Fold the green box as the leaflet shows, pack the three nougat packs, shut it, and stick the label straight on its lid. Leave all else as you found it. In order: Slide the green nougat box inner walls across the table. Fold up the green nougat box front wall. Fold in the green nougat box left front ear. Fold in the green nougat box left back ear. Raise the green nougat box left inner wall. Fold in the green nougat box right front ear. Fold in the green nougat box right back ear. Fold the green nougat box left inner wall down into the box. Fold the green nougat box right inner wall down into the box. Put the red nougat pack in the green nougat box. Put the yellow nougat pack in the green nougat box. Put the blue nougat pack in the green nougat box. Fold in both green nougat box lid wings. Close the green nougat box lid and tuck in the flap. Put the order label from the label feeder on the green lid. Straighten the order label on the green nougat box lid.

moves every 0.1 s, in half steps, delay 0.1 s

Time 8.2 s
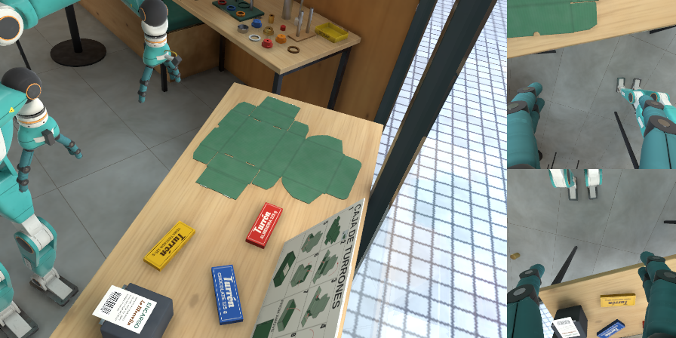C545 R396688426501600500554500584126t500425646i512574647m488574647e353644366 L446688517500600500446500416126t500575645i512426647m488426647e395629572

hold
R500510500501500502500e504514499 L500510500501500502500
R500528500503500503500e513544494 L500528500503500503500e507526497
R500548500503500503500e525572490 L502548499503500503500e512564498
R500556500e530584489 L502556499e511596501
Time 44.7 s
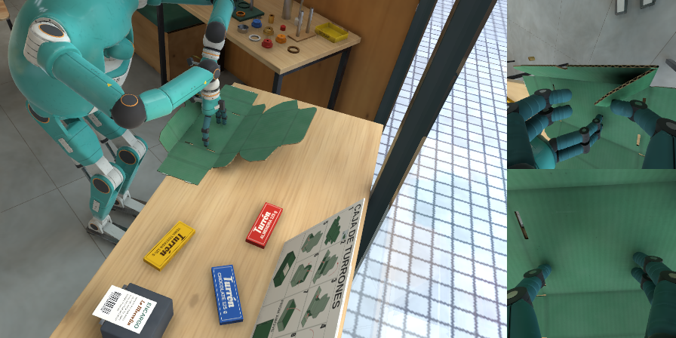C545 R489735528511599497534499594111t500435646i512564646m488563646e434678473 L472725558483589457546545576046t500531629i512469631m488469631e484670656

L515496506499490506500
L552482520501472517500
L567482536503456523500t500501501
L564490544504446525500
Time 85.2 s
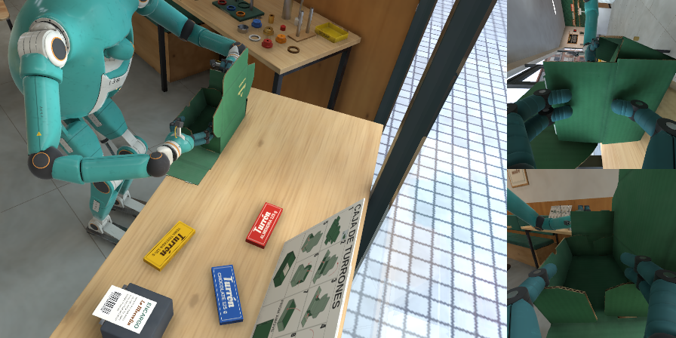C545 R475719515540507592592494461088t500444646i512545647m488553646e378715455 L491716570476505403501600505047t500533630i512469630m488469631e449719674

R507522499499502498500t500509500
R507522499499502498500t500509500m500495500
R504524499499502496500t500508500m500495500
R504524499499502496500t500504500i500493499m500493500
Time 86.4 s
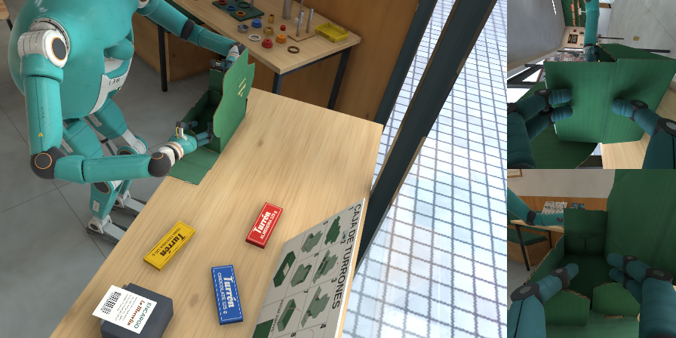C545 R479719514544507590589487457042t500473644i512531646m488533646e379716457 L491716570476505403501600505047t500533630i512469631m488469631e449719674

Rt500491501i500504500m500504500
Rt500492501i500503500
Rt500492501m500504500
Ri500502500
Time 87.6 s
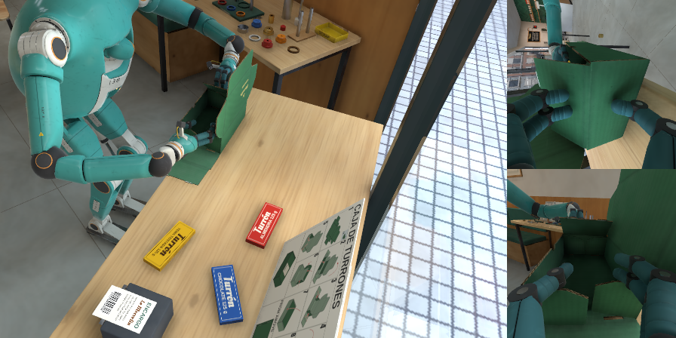C545 R479719514544507590590486458055t500466645i512539646m488538647e379716457 L489724567480541411514591538048t500533630i512465631m488469631e458706679

L498518488540500486500t500499499i500505500
L497516490540500486500i500504500
L498514491540500486500i500504500
L499514493540500486500
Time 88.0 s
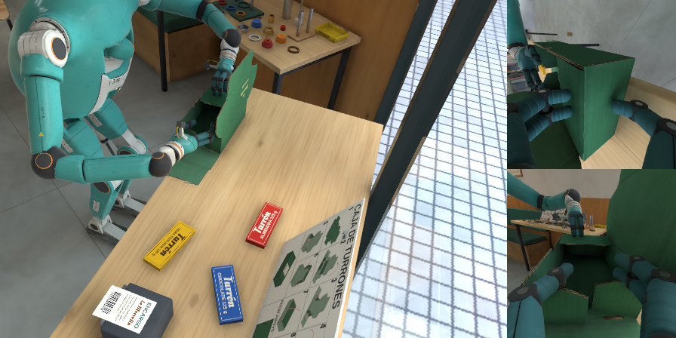C545 R479719514544507590590486458055t500466645i512539646m488538647e379716457 L488729565486566427523574563046t500532629i512468631m488469631e467695676

L499514493540500486500
L498514491541500487500
L498514491541500487500
L499516493542500485500
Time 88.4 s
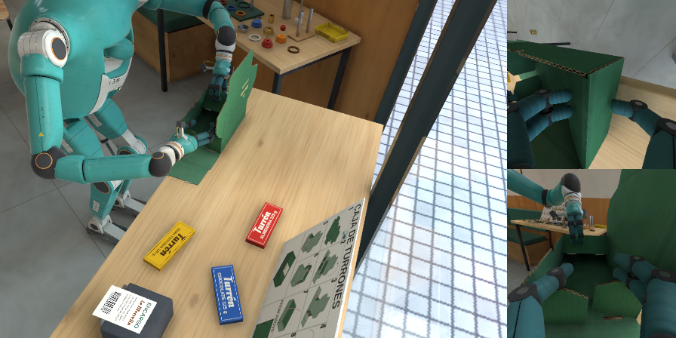C545 R479719514544507590590486458055t500466645i512539646m488538647e379716457 L489732565494586449529550581046t500532629i512469631m488469631e476689666

L501512494531500488500i500503499
L502506496i500502499
L502504499504500499500
hold
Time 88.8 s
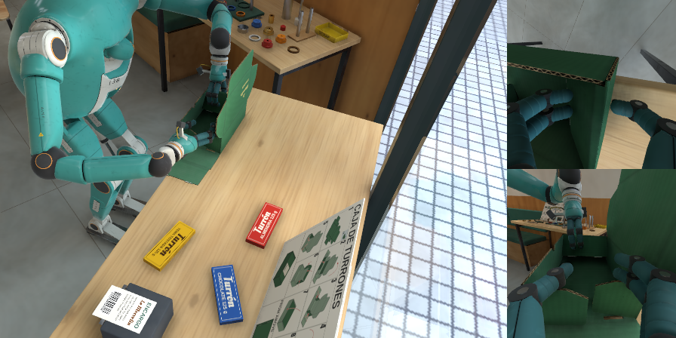C545 R479719514544507590590486458055t500466645i512539646m488538647e379716457 L489733564502595468532529590045t500532629i512470630m488469631e481686656

L502502499
Lt500497500m500502500
L502504499509500495500t500493500i500500501m500505500
L502506499524500488500
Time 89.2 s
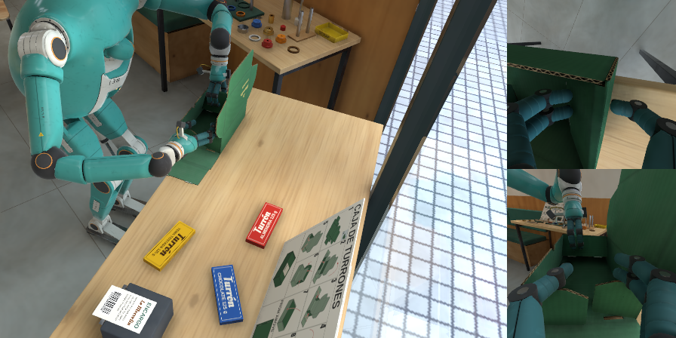C545 R479719514544507590590486458055t500466645i512539646m488538647e379716457 L489734565502595470532528590044t500531629i512469630m488470631e481686656

L502508499532500485500m500505500
L500508497530500483500t500498499i500504499m500503499
L502506499524500486500t500492496i500509497m500508497
L503504500517500489500t500486493i500514494m500512495
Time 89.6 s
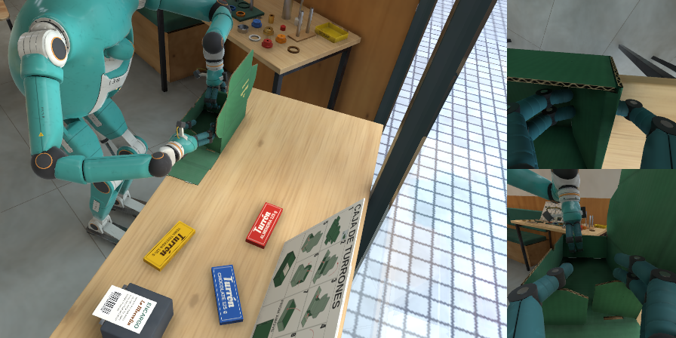C545 R479719514544507590590486458055t500466645i512539646m488538647e379716457 L490735565514599490534505594037t500527629i512471631m488473630e484684646

L504502502509500492500t500486493i500512495
L500500500503500495500t500486494i500510497m500510497
L499500496499500496500t500487496m500507499
L499500496497500497500i500507500m500507499
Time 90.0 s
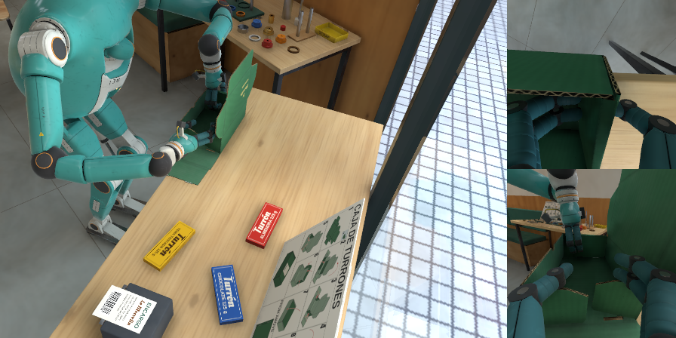C545 R479719514544507590590486458056t500466646i512539646m488538647e379716457 L490735567519598496534497594022t500520627i512480627m488482627e485683642

L500500497497500497500t500486494i500508499m500509498
L500500497496502495500t500485492i500510497m500511496
L500500497498502494500t500485491m500512495
L499500498499500496500t500484491i500511497
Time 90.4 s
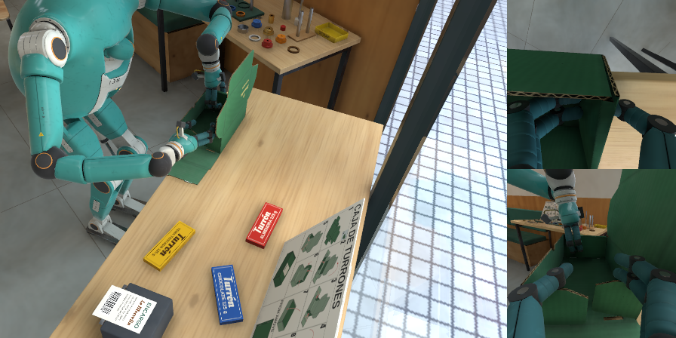C545 R479719514544507590590486458056t500466646i512539646m488538647e379716457 L491735567522597494534498594019t500518629i512481629m488483630e485683643

L502500499499500496500
hold
L502502499499500496500
L501502502498500494500
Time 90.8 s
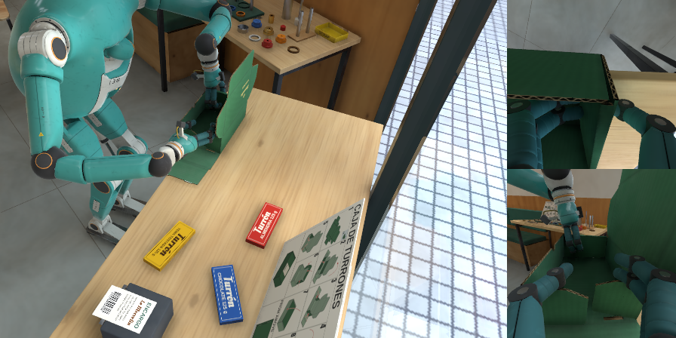C545 R479719514544507590589486458056t500466646i512539646m488538647e379716457 L491735567525597493534498594018t500517629i512482629m488483630e485683644

L501502502498500494500
L501502502499500496500t500484490i500511497m500512495
L501500502
L504500502500500497500
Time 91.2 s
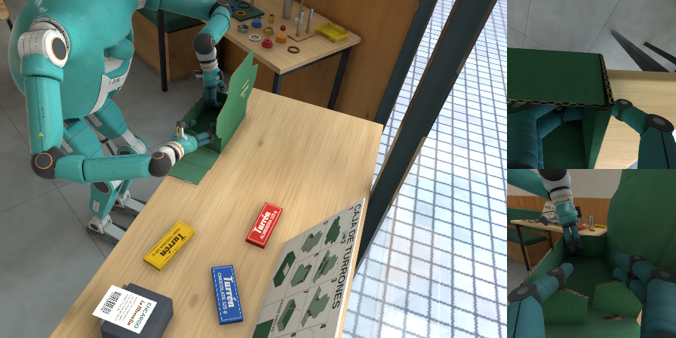C545 R479719514544507590589486458056t500466646i512539646m488538647e379716457 L491735568528596492534499594014t500515629i512484628m488485630e485683646

L503502500t500485489i500510497m500512494
L501502502502500499500
hold
L503500500t500485490i500508498m500511495
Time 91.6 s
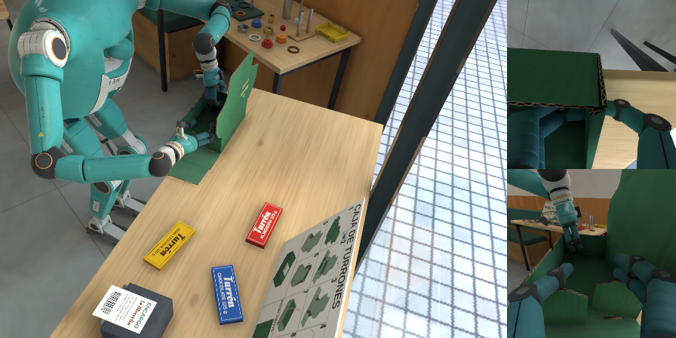C545 R479719514544507590590486458056t500466646i512539646m488538647e379716457 L491735569528596492534498594007t500512628i512488628m488488628e485683646

hold
hold
Lt500486491i500508498m500512495
hold
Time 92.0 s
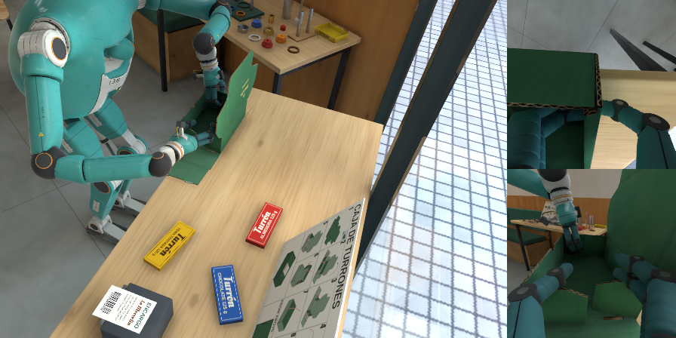C545 R479719514544507590589486458056t500466646i512539646m488538647e379716457 L491735569529596492534498594004t500510627i512489628m488489629e485683647

Rt500494500i500501500
R497516503t500493500m500502500
R498502504t500492500i500503500m500503500
R502480509501496504500t500491500i500504500m500504500
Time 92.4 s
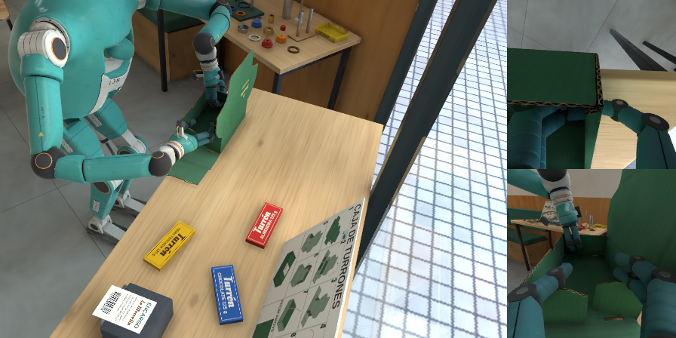C545 R479719515544508590590487458058t500464645i512539646m488539647e379716456 L491735569529596492534498594004t500511628i512489629m488489630e485683647

R504460515502492512500m500503500e525470483
R507444518503490516500t500496500e534458478
R507444518502490519500
R504460512500492513500
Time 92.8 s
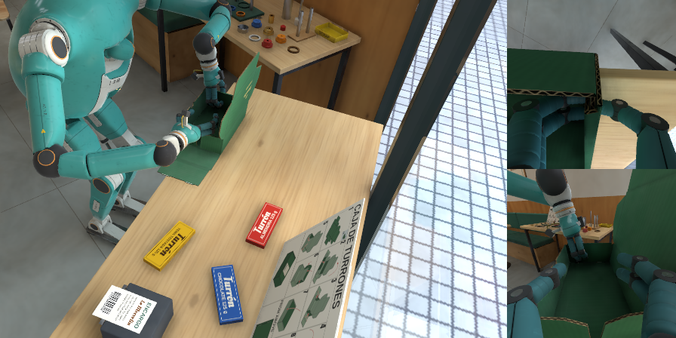C545 R480709518537511592593496463069t500456646i512543646m488542647e383710453 L491735568529595492534498594004t500510628i512489630m488489630e485683646

R501484504
hold
R500502500
hold
hold
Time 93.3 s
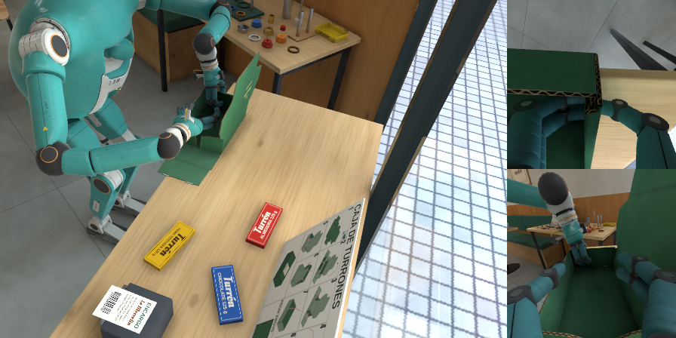C545 R480706519535513593594499465070t500456646i512543646m488542647e386706452 L491735568529595492534498594004t500510628i512489630m488489630e485683646

hold
R498500501
hold
Lt500486489
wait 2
Rt500502501i500500501
Rt500517504i500492503m500494504
Rt500541504i500485507m500486507
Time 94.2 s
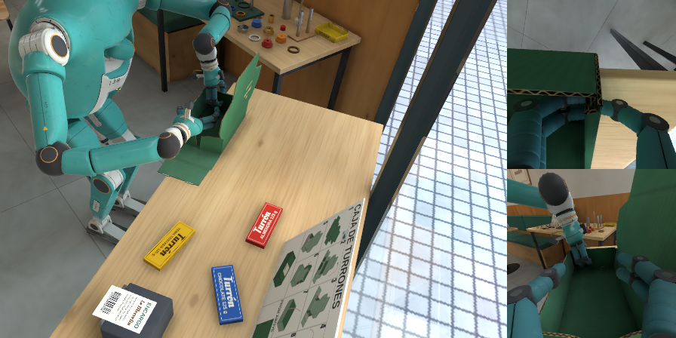C545 R480706519535513593594499465070t500456646i512543646m488542647e386706452 L491735568529595492534498594004t500510628i512489630m488489630e485683646

Rt500561496i500474508m500474508
Rt500566483i500474506m500473505
Rt500550478
Rt500526485i500489500m500489500
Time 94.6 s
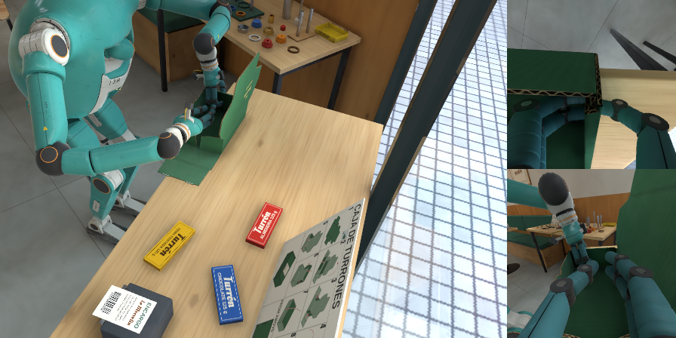C545 R480706519535513593594499465000t500512647i512523655m488524656e386706452 L491735568529596492534498594004t500510628i512489630m488489630e485683646

Rt500520486i500490499
Rt500518487i500491499m500490499
R506498511t500517487i500491500m500491500 Lt500487490i500507498m500511494
R524494545498500501500 Lt500489491i500505498m500510495
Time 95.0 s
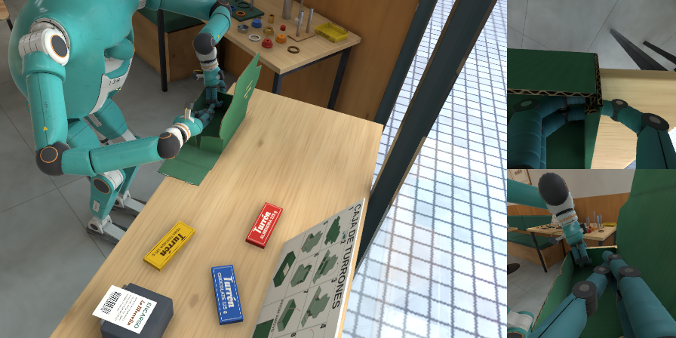C545 R480706519535513593594499465000t500522643i512524657m488524657e386706452 L491735568529596492534498594004t500510628i512489630m488489630e485683646

R540490581497498503500t500515488i500490499 Lt500490493i500504499m500508496
R545488595496498501500t500516487i500492499m500492499 Lt500491493i500503499
R545494595496500501500t500517486i500491499m500490499e569492529 Lt500491494i500503500m500507497
R544506593i500489499m500491499 Li500502500
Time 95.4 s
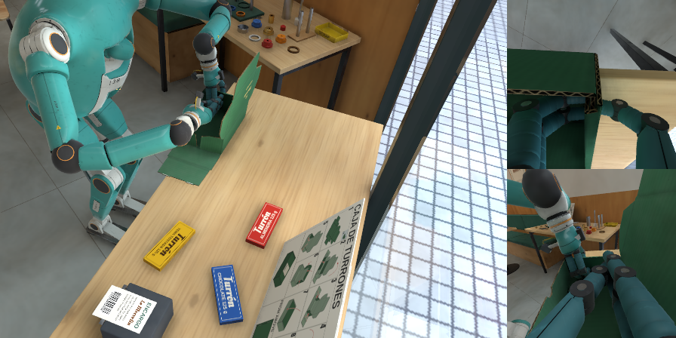C545 R487704534533514593594499466000t500521643i512524658m488525658e397707456 L491735568529596492534498594004t500510628i512489630m488489630e485683646

R541514593t500517485i500488499m500490499 Lt500492494
R541518593t500516486i500490499
R538520585t500517485i500493499
R525532560t500517484i500492499m500491499 Lm500506497
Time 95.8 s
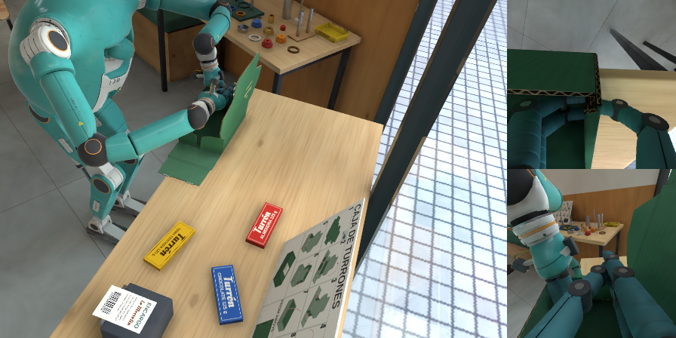C545 R496706554533515593594499466000t500521643i512525658m488525658e411708466 L491735568529596492534498594004t500510628i512489630m488489630e485683646

R514542533t500518483i500491499
R507540515i500492499e503514516
R502532506t500517484 L500502500t500493495
R501522502t500515486
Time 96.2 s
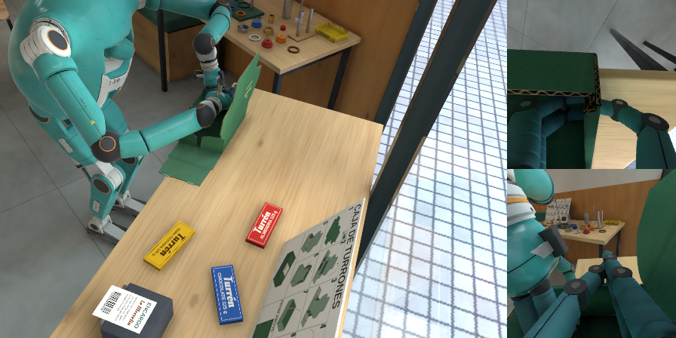C545 R500714563534515593594500466000t500520643i512524658m488524658e415711473 L491735568529596492534498594004t500510628i512488630m488489630e485683646

R500518500t500517484m500492499 L500504500
R499522498t500518482m500490499 L500506500
R499528498t500518483i500495500m500489499 L500506500
R497538497t500517483m500488498 L500508500
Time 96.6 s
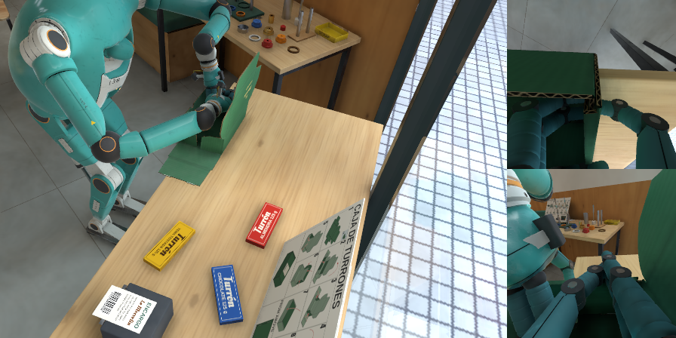C545 R501716563534515593594498466000t500519642i512523658m488523658e415713474 L491735568529595492534498594005t500510628i512488630m488489630e484683647

R496544498m500486498 L500510500
R494544499t500518482m500484498
R494544499t500517483m500483497
Rm500483497
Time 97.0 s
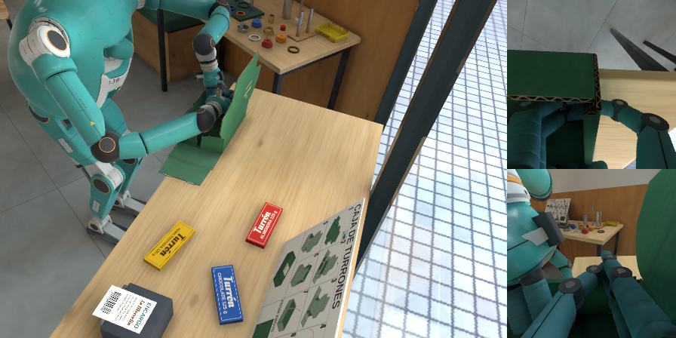C545 R501716563535513593594496465000t500518642i512522658m488522658e414714475 L491735569529595492534498594005t500510627i512488630m488489630e484683647

Rt500518482m500482496
Rt500517483
Rm500482496
R495534497m500481496 Lt500496498i500502499m500505498
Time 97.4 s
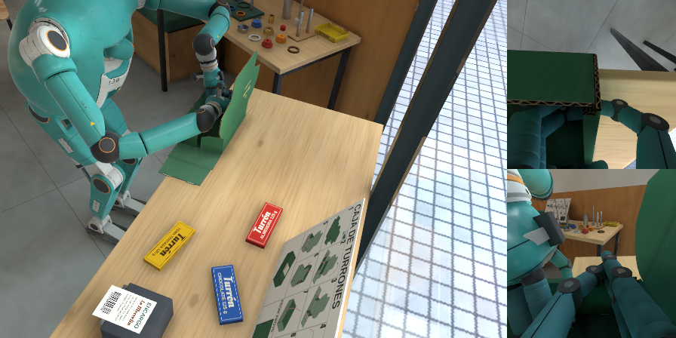C545 R501717563535513593594495465000t500518641i512522658m488520657e414714475 L491735569529595492534498594005t500510627i512488630m488489630e484684647

R494512492t500516485m500480496 L500506500t500499500i500501500m500501500
R490486488499496511500m500478495 L500504500t500501500i500499500m500499500
R483460473498496510500i500496500m500477495 Lt500503500i500498500m500498500
R477440452495498507500t500519482m500483496 L500502500t500504500i500496500m500497500
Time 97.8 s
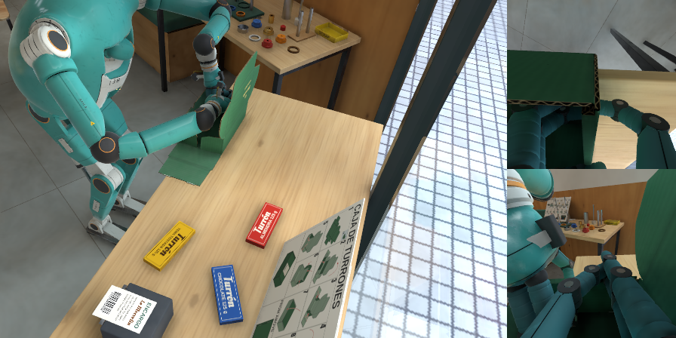C545 R500716562533516593594498467000t500517641i512522658m488518657e414713473 L491736568529595492534498594006t500511627i512488630m488488630e484684646

R465444428491500505500t500517484m500494499e472444430 Lt500506500i500494500m500494500
R454458408487500506500t500519481m500497500e454442424 Lt500514502i500487500m500486500
R450468396485498507500t500516484i500498500m500497500e442444428 Lt500514502i500488500m500487500
R447474396485498507500
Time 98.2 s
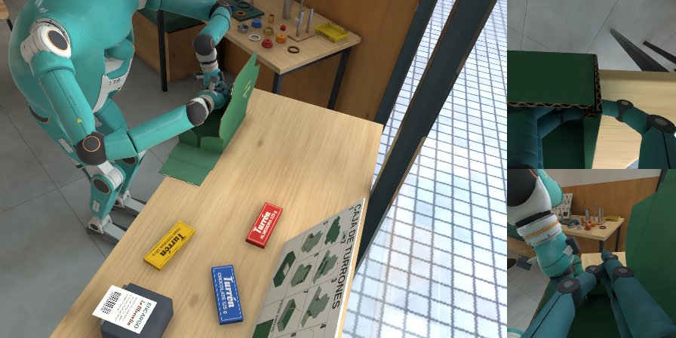C545 R493705547533523592594499467000t500519640i512522658m488519657e408702459 L491736568529595492534498594019t500518628i512481630m488482630e484684646

R442484396487498506500t500514486i500498500
R439492398488500504500t500514487i500496500 Lt500502500i500498500
R437494396490500503500t500514487
R436496398493498503500e420460464
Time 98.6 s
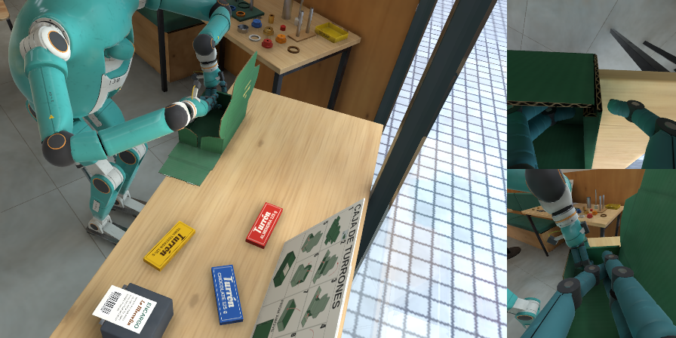C545 R480701525532534589594499467000t500518640i512523658m488521658e393692447 L491736568529595492534498594039t500529629i512472630m488472630e484684647

R437498399493498503500t500513487i500498500
R446498410493498503500
R469500448t500513488
Ri500497500
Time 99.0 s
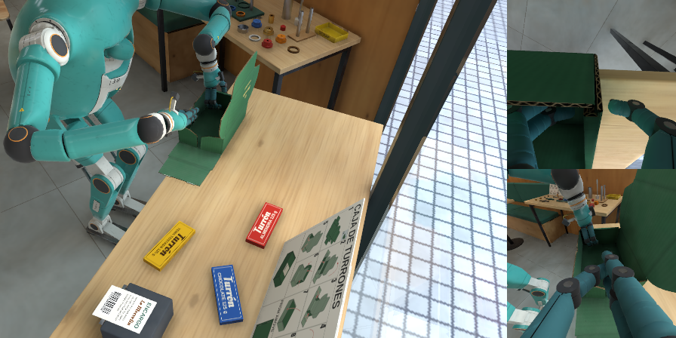C545 R467700504530540586594500467000t500518640i512523658m488521658e376683440 L491736568529595492534498594040t500529629i512472630m488472630e484684646

hold
Rt500515487i500497500
hold
Rt500513489
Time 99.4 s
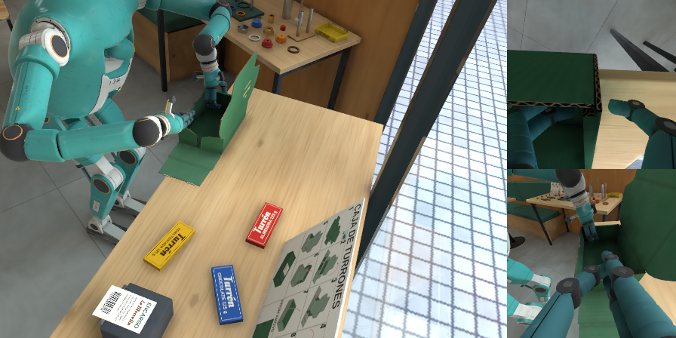C545 R466700502530541586595500468000t500518640i512523658m488521658e375683440 L491736568529595492534498594040t500529629i512472630m488472630e484684646

Ri500496500m500494498 L498500501
R500500500t500513490m500494498
Rm500494498
Ri500498500m500495498
Rt500514488m500495498
Rt500516486i500498500
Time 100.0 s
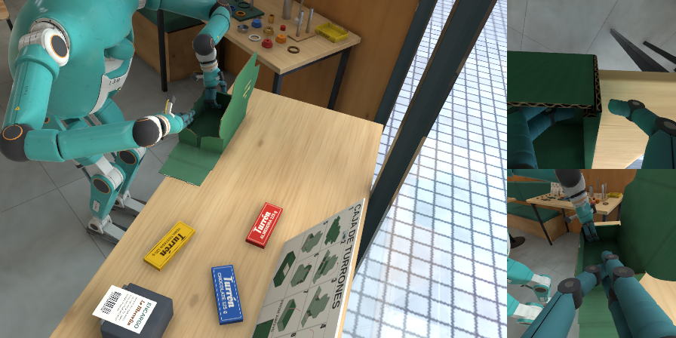C545 R466700502530541586595500468000t500518641i512523658m488521657e375683440 L491736569529595492534498594040t500529629i512472630m488472630e484684647

Rt500503496i500503500m500500499
Rt500482507i500520499m500519500
Rt500448515i500538495m500543495
Rt500416508i500551489m500551491
Rt500418496i500540489m500542490
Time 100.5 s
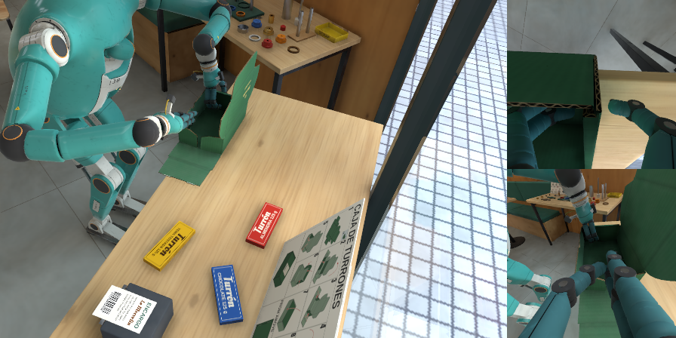C545 R466700502530541586595500468016t500502648i512535658m488533658e375683440 L491736569529595492534498594040t500529629i512472630m488472630e484684647

Rt500447489i500524492
Rt500477491i500516492m500516493
Rt500494497i500513494m500511495
Rt500501500i500506497m500502498 Lt500501500i500499500m500499500
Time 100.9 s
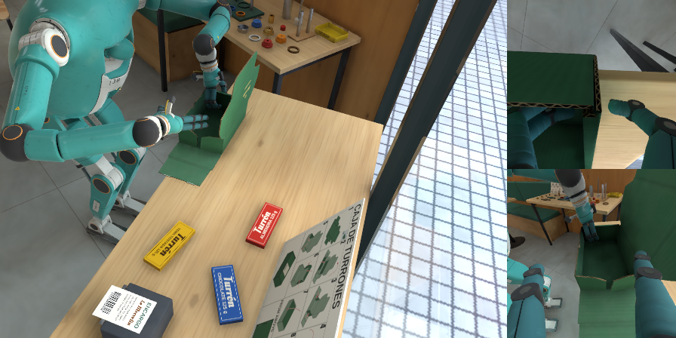C545 R466700502530541586595500468126t500423645i512569650m488573649e375683440 L491736569529595492534498594040t500529629i512472630m488472630e484684647

R494504487498500494500t500511501i500493498m500491499 Lt500507504i500491507m500490507
R486508470494500489500t500513500i500490498m500487499 L500498500t500509508i500492507m500492507
R481510461493500485500 L498496501i500492507m500492507
R480510459492500483500t500508499i500497497m500496497 L498494501
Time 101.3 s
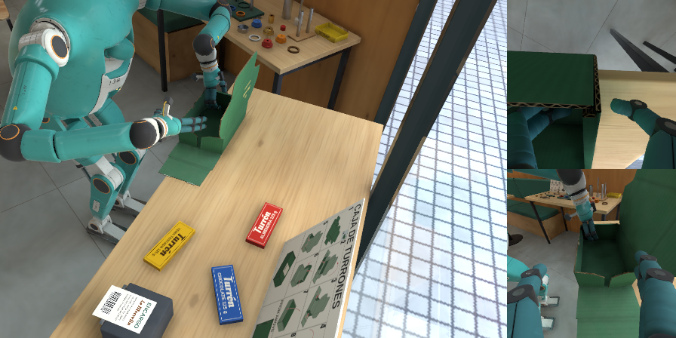C545 R464701499531541586595496468117t500431646i512565650m488566649e372682440 L491736569529595492534498594052t500534633i512466636m488465636e484684647

R480510462492500483500t500507500i500492499m500492499 L497470500
R481510461492500483500t500507500i500490500m500489500e465490498 L494436499
R480510462493500485500t500507500i500489500m500489500e469492499 L493414498
R481510464493500485500t500507500i500489500m500488500e470496501 L492410496501500502500
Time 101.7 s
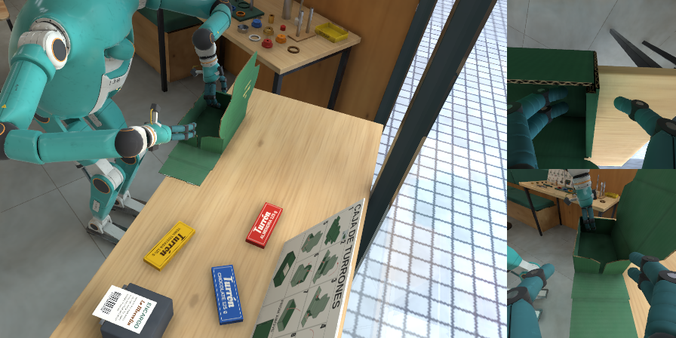C545 R460703490536542583593482468099t500441646i512557647m488556647e364681439 L491728569529595492534498594059t500538638i512462639m488462639e485680646

R483512470493500485500t500507500i500489498m500488496 L497426471505500509500t500501500
R484514474493500485500t500507500i500489493m500488492 L505454439508498519500e515454423
R487516477492498483500t500508500i500488488m500487486 L513474418510496522500e513456408
R487516480492498483500t500508497i500488486m500490487 L515490411510496522500e504474399
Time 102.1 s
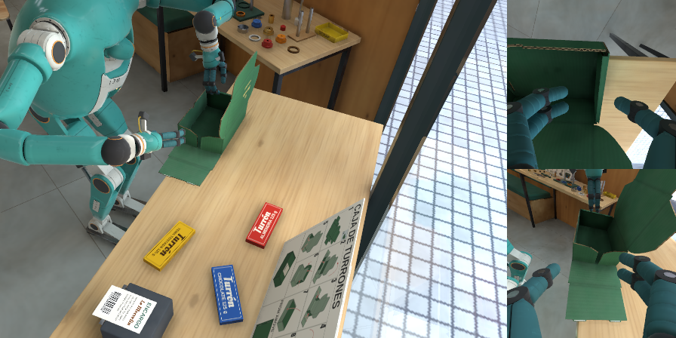C545 R457705484541542581590470470076t500449646i512543645m488541643e358681440 L490713562522597495533497594059t500539637i512462639m488462639e488670637

R486516486493500485500t500509493i500496493m500496493 L515522426507498518500
R487514487493500485500t500509491i500497495m500498497 L515556449
R490516490492500483500t500510488 L514580479
R489518493492500483500t500510495i500498499m500498499 L512586498
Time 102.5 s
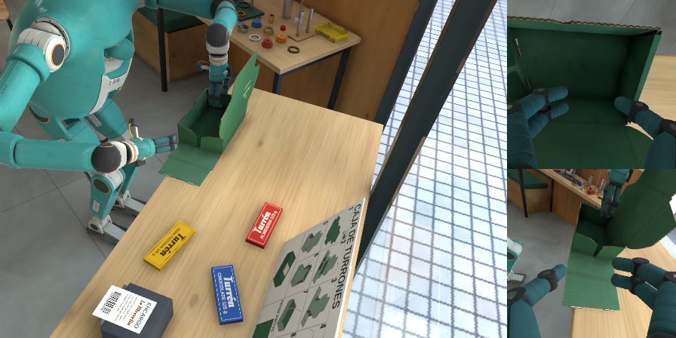C545 R454709480546541579586457472055t500460640i512533633m488532632e353683441 L493717547510600501532496595060t500539637i512462639m488462639e488670620

R489518493495500484500t500498502i500500499m500500499 L509578505
R489518493495500484500t500499500i500500499 L505566506500500500500
R489518493492500483500t500502496i500499499m500499499 L503550503
R488520494490500485500t500509495i500494498m500494498 L501534502
